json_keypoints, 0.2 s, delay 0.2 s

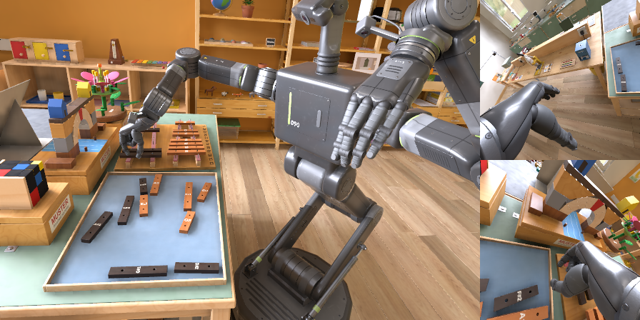R 491 -410 111, -1 0 -100, 46 -89 0, 16, tips 15 25 124, 15 69 125, 7 44 74, -10 41 66, -21 39 59. L 416 341 403, 0 0 -100, -100 0 0, 96, tips 15 12 123, 21 -106 124, 4 -106 125, -13 -107 122, -28 -104 102. Base. Camera 865 552 586, -60 -66 -44, -76 65 7
{"right": {"points": [492.2, -409.2, 230.7, 482.7, -393.5, 110.8, 499.6, -425.7, 110.7], "thumb": [15.1, 24.9, 124.5], "index": [15.0, 69.1, 125.4], "middle": [6.6, 43.5, 73.9], "ring": [-9.8, 40.7, 65.6], "little": [-21.1, 38.7, 59.2]}, "left": {"points": [416.0, 341.4, 522.5, 357.8, 341.4, 402.6, 473.8, 341.5, 402.4], "thumb": [15.1, 12.0, 123.1], "index": [21.1, -105.7, 124.2], "middle": [4.0, -106.2, 125.3], "ring": [-12.5, -106.9, 121.5], "little": [-28.1, -104.4, 102.2]}, "base": [0.0, 0.0, 0.000]}

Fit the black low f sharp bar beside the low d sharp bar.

{"right": {"points": [548.3, -318.6, 228.8, 535.2, -305.2, 108.9, 560.3, -331.5, 108.7], "thumb": [15.0, 24.2, 124.4], "index": [15.0, 68.8, 125.4], "middle": [6.5, 43.7, 73.3], "ring": [-9.9, 40.8, 65.8], "little": [-21.6, 39.1, 58.4]}, "left": {"points": [416.4, 341.8, 522.3, 358.2, 341.7, 402.4, 474.2, 341.8, 402.2]}, "base": [0.1, 0.0, 0.000]}
